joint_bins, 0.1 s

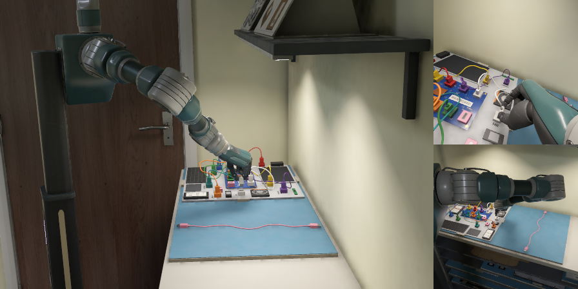R joints 58 70 -101 118 5 -47 121, 475 -232 85, 19 30 -93, 92 -40 6, 4, tips 14 33 125, 16 59 127, 6 45 64, -10 43 56, -22 42 51. Torso joints 855. Camera -222 -1780 593, 36 91 -23, 93 -37 -3

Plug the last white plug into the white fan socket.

127 126 128 127 127 128 129 0 128 128 128 128 128 128 128 128 128 128 128 128 128 128 128 128
